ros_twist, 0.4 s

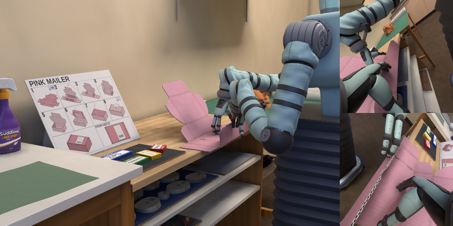R 440 -60 793, -3 -41 -91, 26 88 -41, 81, tips 13 -10 103, 16 85 105, 4 86 105. L 320 71 804, 1 -2 -100, -56 83 -2, 81, tips 12 31 89, 18 -110 90, 4 -110 91. Base. Camera -341 1596 1196, 52 -83 -19, -85 -53 0

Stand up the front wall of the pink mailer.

right_twist: {linear: {x: 0.001, y: -0.001, z: -0.001}, angular: {x: 0.00, y: 0.00, z: 0.00}}
right_gripper: {position: 0.081}
right_thumb: {thumb_x: 0.000, thumb_y: 0.000, thumb_z: 0.000}
right_index: {index_x: 0.006, index_y: 0.005, index_z: -0.004}
right_middle: {middle_x: 0.000, middle_y: 0.004, middle_z: -0.001}
left_twist: {linear: {x: 0.074, y: -0.001, z: -0.003}, angular: {x: 0.27, y: 0.20, z: 0.19}}
left_gripper: {position: 0.081}
left_thumb: {thumb_x: 0.000, thumb_y: 0.000, thumb_z: 0.000}
left_index: {index_x: 0.000, index_y: 0.000, index_z: 0.000}
left_middle: {middle_x: -0.002, middle_y: -0.003, middle_z: 0.000}
cmd_vel: {linear: {x: 0.000, y: 0.000}, angular: {z: 0.000}}
